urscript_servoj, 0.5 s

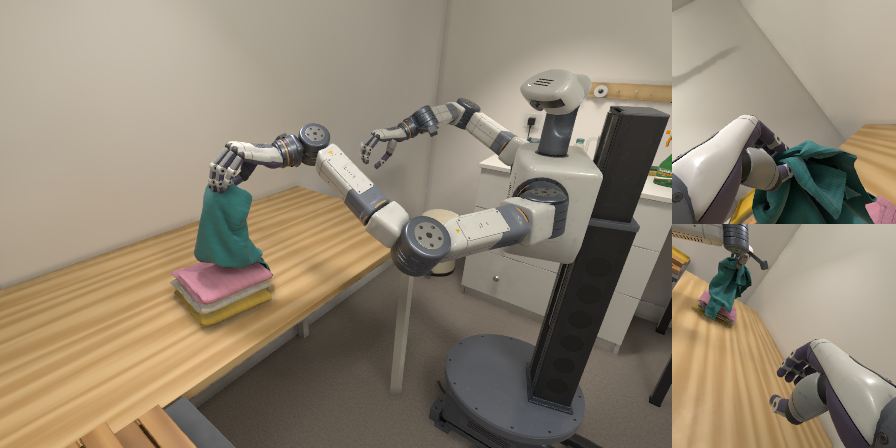R joints 116 39 -95 115 -118 43 -122, 548 15 987, 37 31 -88, 67 57 48, 27, tips 15 26 124, 21 67 125, 4 68 126, -12 68 122, -27 70 109. L joints 84 49 -51 74 2 -79 55, 712 558 1057, 43 55 -71, -44 -56 -70, 3, tips 15 -36 125, 21 -55 127, 3 -53 126, -12 -48 121, -28 -49 109. Torso joints 471. Base. Camera 207 1147 1315, 34 -84 -42, -92 -38 1
servoj([2.0206, 0.6755, -1.6579, 2.0106, -2.0544, 0.7560, -2.1350]) # right
rq_move(184) # right
set_thumb([0.015, 0.026, 0.124]) # right
set_index([0.021, 0.067, 0.125]) # right
set_middle([0.004, 0.068, 0.126]) # right
set_ring([-0.012, 0.068, 0.122]) # right
set_little([-0.027, 0.070, 0.109]) # right
servoj([1.4618, 0.8617, -0.8848, 1.2948, 0.0385, -1.3717, 0.9662]) # left
rq_move(246) # left
set_thumb([0.015, -0.036, 0.125]) # left
set_index([0.021, -0.055, 0.127]) # left
set_middle([0.003, -0.053, 0.126]) # left
set_ring([-0.012, -0.048, 0.121]) # left
set_little([-0.028, -0.049, 0.109]) # left
set_torso([0.471])
set_base([0.000, 0.000, 0.0000])

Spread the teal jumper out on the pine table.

servoj([2.0203, 0.6763, -1.6577, 2.0111, -2.0540, 0.7552, -2.1353]) # right
rq_move(185) # right
set_index([0.021, 0.068, 0.125]) # right
set_middle([0.004, 0.068, 0.125]) # right
set_little([-0.028, 0.069, 0.109]) # right
servoj([1.5368, 0.7303, -0.9123, 0.9424, -0.0897, -1.2555, 1.0023]) # left
rq_move(255) # left
set_thumb([0.020, -0.074, 0.106]) # left
set_index([0.019, -0.031, 0.116]) # left
set_middle([0.005, -0.042, 0.120]) # left
set_ring([-0.012, -0.045, 0.119]) # left
set_base([0.000, 0.000, 0.0003])
